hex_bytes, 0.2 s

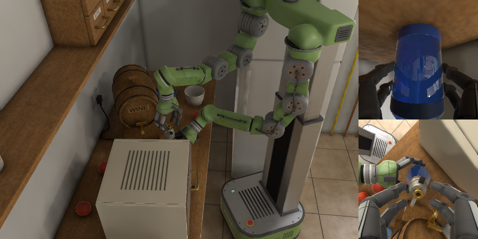R -89 1033 1181, 0 100 0, -73 0 -68, 44, tips 18 -30 146, 18 30 147, -18 30 146, -18 -30 146. L -88 1202 1183, -73 51 -46, 53 0 -85, 79, tips 18 48 146, 18 -47 146, -18 -46 147, -18 46 146. Base. Camera 1286, -3 65 76, 100 4 0

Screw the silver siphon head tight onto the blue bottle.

8008008008068002FFA528008008008008008008008008008008008008008008008008008007CA800800800800800800800800800800800800800800800
